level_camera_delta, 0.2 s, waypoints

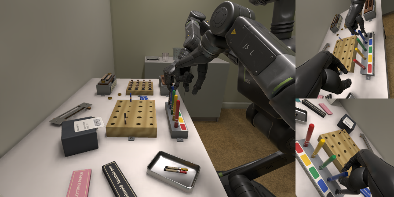R 120 260 745, 0 100 1, -92 0 -40, 1, tips 15 36 124, 16 59 125, 7 44 67, -9 40 59, -21 40 54. L 140 178 506, 0 100 0, 57 0 -82, 6, tips 15 -32 124, 16 -62 125, 6 -44 74, -10 -40 66, -21 -39 59. Base. Camera 402, 0 39 92, 100 -1 0

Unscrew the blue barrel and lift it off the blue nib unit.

R500500501499401500499t500509497i501492497m500501495r499501498l500500498 L500500499500500500501t500500500i500499500r500500500l500500500 B500500500
